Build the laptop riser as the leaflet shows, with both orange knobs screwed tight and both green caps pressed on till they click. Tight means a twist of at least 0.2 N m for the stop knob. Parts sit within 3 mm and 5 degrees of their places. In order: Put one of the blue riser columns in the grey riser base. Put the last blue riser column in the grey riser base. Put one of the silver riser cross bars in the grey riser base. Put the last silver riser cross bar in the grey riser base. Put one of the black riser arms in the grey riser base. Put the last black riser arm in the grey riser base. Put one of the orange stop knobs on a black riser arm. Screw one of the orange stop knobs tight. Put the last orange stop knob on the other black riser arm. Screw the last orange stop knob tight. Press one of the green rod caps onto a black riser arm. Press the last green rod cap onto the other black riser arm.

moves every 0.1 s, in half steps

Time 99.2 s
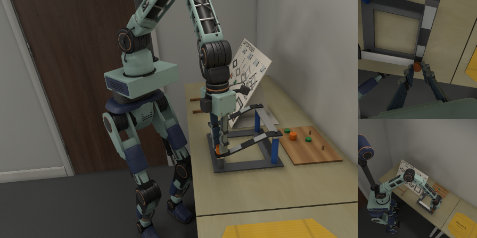C527 R517615425499600499535500406024e500495496

R503496497497608497500
R503496497497602497500
R502496499498564499500
R500496500498524499500
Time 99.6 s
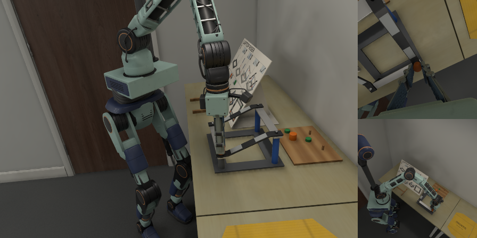C527 R518615425500600499478499403024e505497499

hold
hold
R500496500500500500510
hold
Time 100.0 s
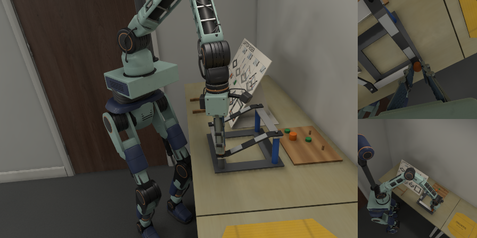C527 R518615425500600499477499403027e505497499

hold
hold
R498502501500474500500
R498502501498428501500
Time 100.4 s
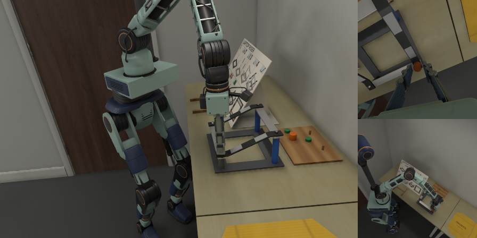C527 R518615425500600499484499401034e504497499

R498502501499396502500
R501500502499388502500
R502500501498388501500
R500500500500388500500
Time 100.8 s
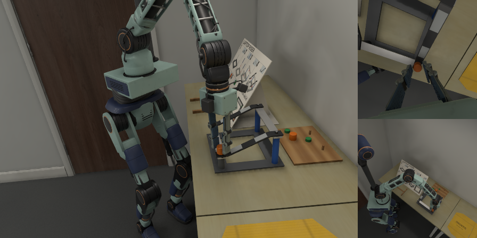C527 R518615425500600498568498427034e498493495

R498498501501386502500
R498500501499386502500e474490485
R501500502498386501500
R501500502500386500500
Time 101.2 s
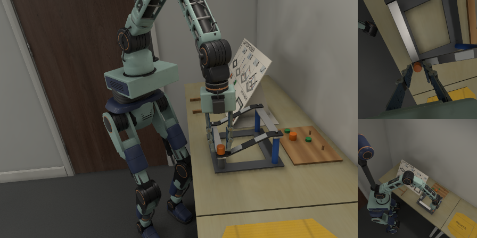C527 R518615425500600498600499492034e492491491

R498500501501386502500
R498500501499388502500
R500500500498386501500
R498500501500386500500
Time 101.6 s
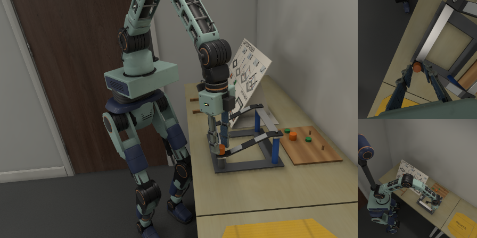C527 R517615425501600498564501577034e484490487

R498500499501386502500
R500500500499386502500
R500500500500386500500
R500500500500388500500
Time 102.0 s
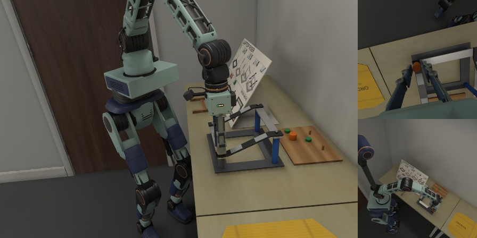C527 R517615425501600499484502599034e477490482

R499500498498386501500
R500500500499386502500
R500500500501388502500
R500500500500388500500
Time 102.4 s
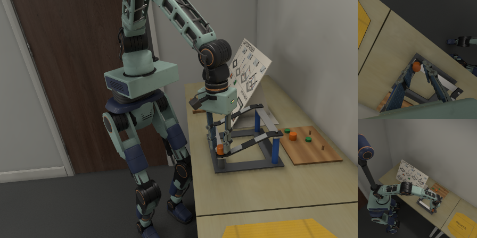C527 R517615425500600499415501553034e470492478

R499500498500412500465
R500500500500458500500
hold
hold
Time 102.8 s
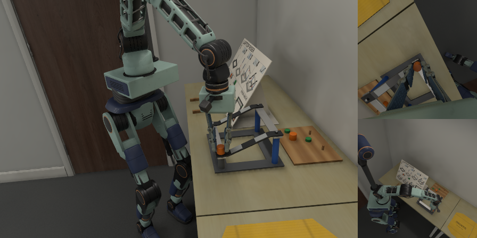C527 R518615425501600499403501526024e467493476

hold
hold
R497500503500526500500
R497500503500570500500
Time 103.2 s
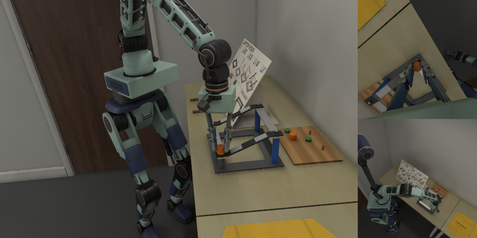C527 R518615425501600498408501539024e468492476

R497500503502602499500
R497500503502612499500
R497500503502612499500
R497500503502614499500
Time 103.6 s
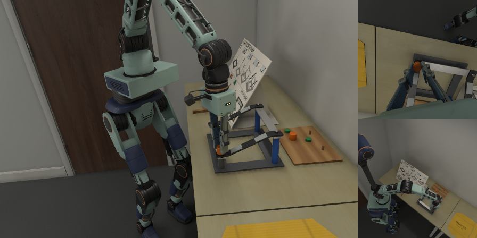C527 R518615425501600498464502593024e473491480

R497500503502614499500
R497500503502614499500
R497502505502614499500
R497502505502614499500e539500526
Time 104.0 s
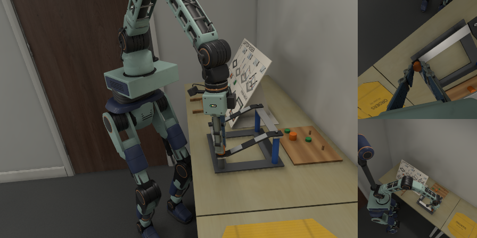C527 R518615425501600497544502590024e480490484

R497502505502614499500
R499502504504612499500
R499502504504614499500
R499500504503614497500
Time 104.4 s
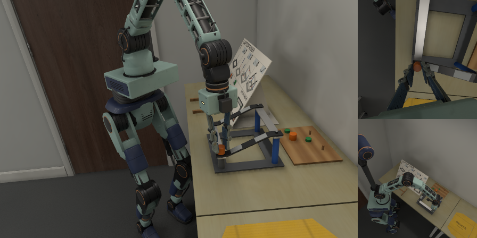C527 R518615425500600497596501529024e488490489

R499500502503614497500
R499500502503614497500
R501502502501614498500
R501502502501614498500
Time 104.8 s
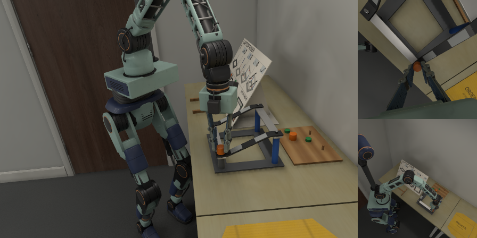C527 R518615425499600498591500458024e495493493

R501502502501614496500
R501502502499612498500
R501502502499612498500
R500502500499614498500
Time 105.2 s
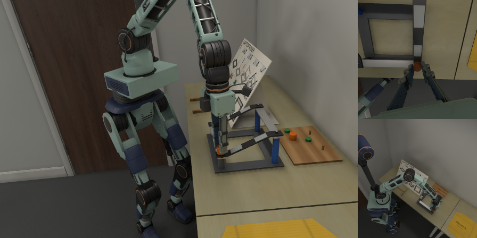C527 R518615425500600499520499402024e501495496

R500502500499614498500
R500500500499612498500
R500500500500614500500
R500500500502612499500
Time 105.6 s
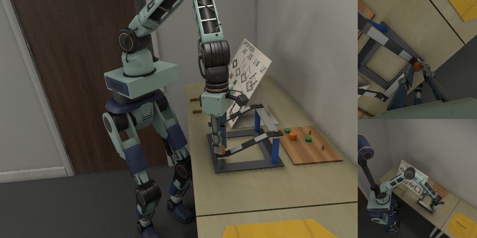C527 R518615425500600499441499419024e507499500

R500500500501588498500
R499500498500542500500
Re507508502
hold
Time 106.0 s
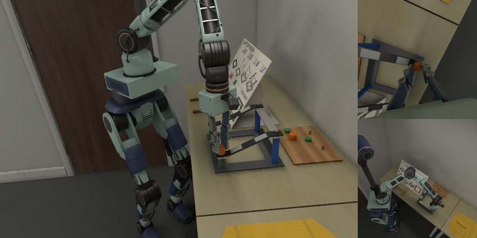C527 R518615425500600498420499440024e510501502

hold
R499500498500500500511
hold
hold
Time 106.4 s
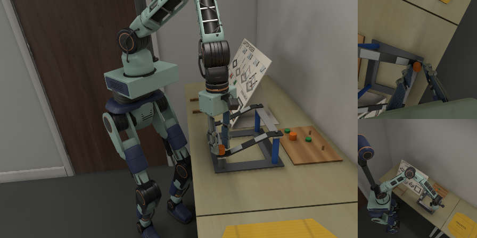C527 R517615425500600498420499440035e510501502

hold
R501500502500476500500
R501500502500432500500
R501500502500402500500
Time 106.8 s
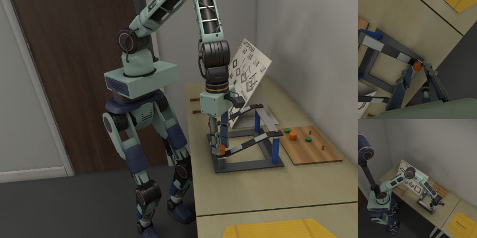C527 R518615425500600499444499417035e509500501

R500500500500392500500
R500500500499392502500
R502500499499392502500
R501500502498392501500
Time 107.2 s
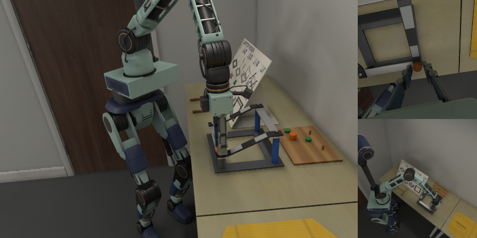C527 R518615425500600498522498402035e503496498

R500500500500392500500
R499500502500392500500
R501500502499390502500
R498498501499392502500
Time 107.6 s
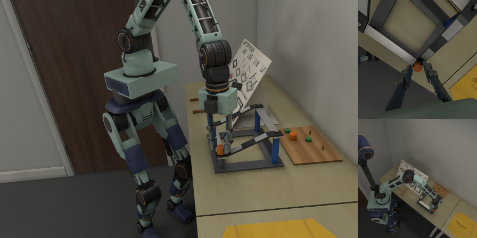C527 R518615425500600498586499449035e496493494

R500500500500392500500
R500500500500394500500
R498500501501392502500
R498500501499390502500
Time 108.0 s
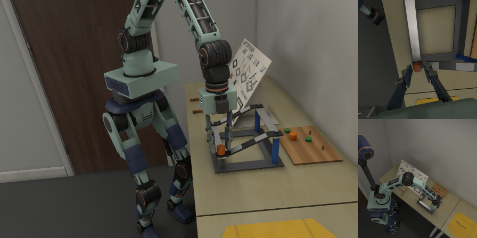C527 R517615425500600498596500527035e489491490

R498500501498392501500e474494485
R498500501500392500500
R500500500501392502500
R499500498501392502500
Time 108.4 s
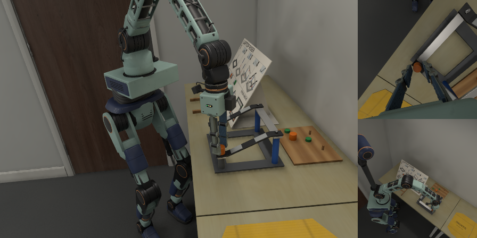C527 R517615425500600498547501588035e483490486

R500500500500392500500
R498500501498392501500
R500500500498392501500
R500500500500392500500
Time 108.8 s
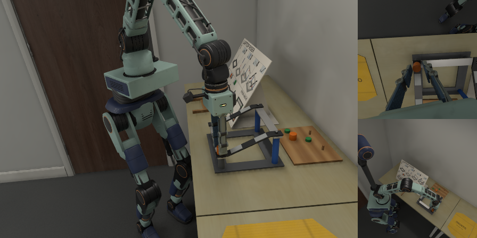C527 R517615425501600498478502597035e476490482

R499500498501392502500
R499500498499390502500
R502500499498390501500
R500500500500416500465
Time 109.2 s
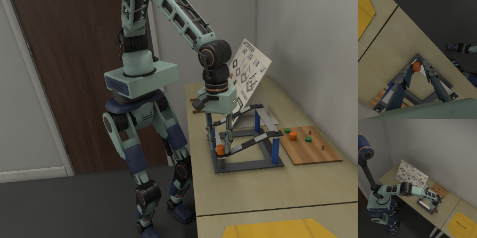C527 R517615425501600498410501543035e470492477

R500500500500460500500
hold
hold
hold
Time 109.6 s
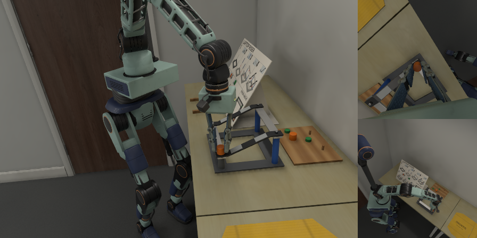C527 R518615425501600498406501534024e468493476

hold
R497500503502526499500
R497500503502570499500
R497502503502600499500
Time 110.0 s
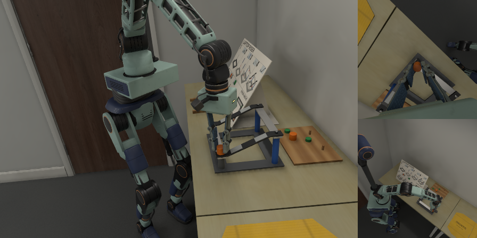C527 R518615425501600498422502562024e470492477

R497502503502610499500
R497502503502614499500
R497502505502614499500
R497502505502614499500
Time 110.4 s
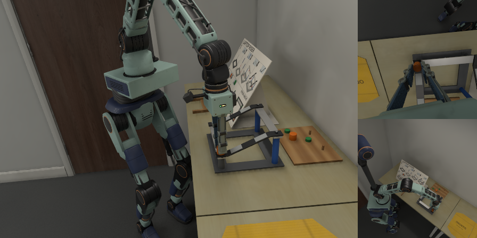C527 R518615425501600498482502598024e476491482

R497502505502614499500
R499502504502614499500
R499502504502614499500
R499502504502614499500
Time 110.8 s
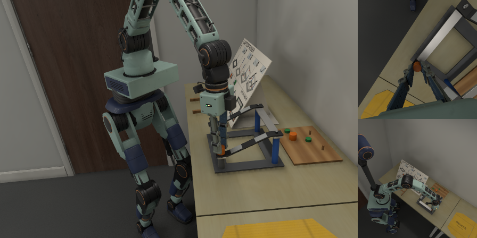C527 R518615425501600497568502573024e483490486

R499502502504614499500
R499502502503614497500
R499502502503614497500
R499502502501614498500
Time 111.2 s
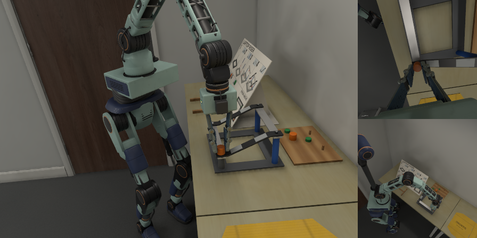C527 R518615425500600498600500499024e490491490

R501500502501612498500
R501500502501612498500e536512521
R501500502501614496500
R500500500501614496500
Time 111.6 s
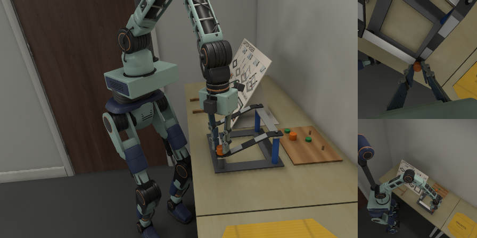C527 R518615425500600499567499426024e497493494

R500502500499614498500
R500502500499614498500
R500500500499612498500
R500500500499612498500
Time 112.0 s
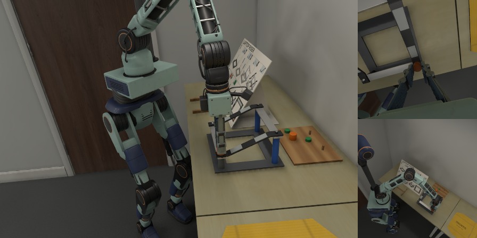C527 R518615425501600499491499400024e503497498

R500500500500610500500
R499500498502610499500
R498500499502610499500
R499500498502586499500
